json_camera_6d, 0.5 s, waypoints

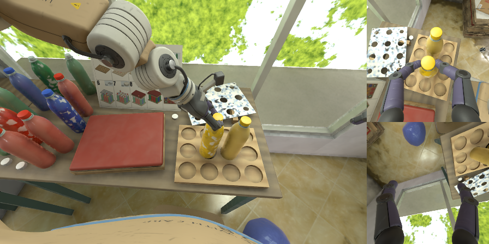R 447 21 311, 7 49 87, -90 -35 27, 126, tips 0 -74 146, 0 74 147. L 96 -13 442, 62 34 70, 24 78 -58, 24, tips 0 21 146, 0 -19 146. Base. Head 9 53. Camera 1388, 0 -60 -80
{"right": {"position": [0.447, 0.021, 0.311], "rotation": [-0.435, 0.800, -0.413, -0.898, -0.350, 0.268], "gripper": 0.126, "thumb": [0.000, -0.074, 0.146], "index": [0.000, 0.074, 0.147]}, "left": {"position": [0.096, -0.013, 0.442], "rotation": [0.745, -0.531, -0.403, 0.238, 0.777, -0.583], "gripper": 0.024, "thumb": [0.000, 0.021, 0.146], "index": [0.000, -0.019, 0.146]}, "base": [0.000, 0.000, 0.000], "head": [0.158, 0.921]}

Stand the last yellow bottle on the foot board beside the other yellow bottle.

{"right": {"position": [0.447, 0.021, 0.310], "rotation": [-0.435, 0.800, -0.413, -0.898, -0.350, 0.269], "gripper": 0.126, "thumb": [0.000, -0.074, 0.146], "index": [0.000, 0.074, 0.147]}, "left": {"position": [0.096, -0.006, 0.451], "rotation": [0.744, -0.532, -0.404, 0.238, 0.776, -0.584], "gripper": 0.009, "thumb": [0.000, 0.008, 0.141], "index": [0.000, 0.001, 0.138]}, "base": [0.000, 0.000, 0.000], "head": [0.157, 0.921]}
